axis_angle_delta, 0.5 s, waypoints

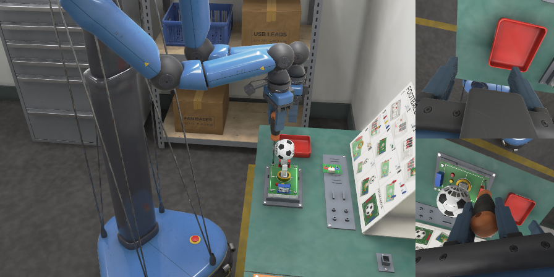R 420 206 206, 0 0 -100, -92 40 0, 33. L 341 408 114, 0 0 -100, 59 -81 0, 82. Base. Camera 1123 -775 1045, -57 56 -60, 72 70 -3

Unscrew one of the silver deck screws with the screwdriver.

right position: 0.1 0.2 -0.5; rotation: 0.00 0.00 1.00 67.6; gripper: 0.0
left position: 0.1 0.0 0.0; rotation: -0.49 0.87 0.00 0.1
base: 0.0 0.0 0.0
